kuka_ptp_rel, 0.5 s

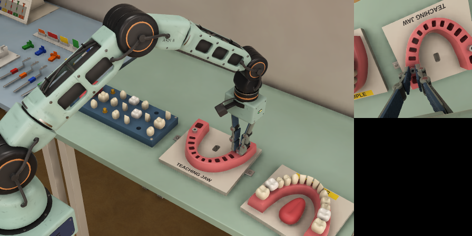R joints 17 54 -10 71 10 56 -23, 598 -241 69, 0 0 -100, 10 99 0, 14. Torso joints 404. Base. Camera -326 -671 1002, 63 44 -64, 58 -81 1

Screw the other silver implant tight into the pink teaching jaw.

PTP_REL {A1 -7.64, A2 1.82, A3 -13.70, A4 0.38, A5 13.29, A6 1.67, A7 52.25}
GRIP(0.1)
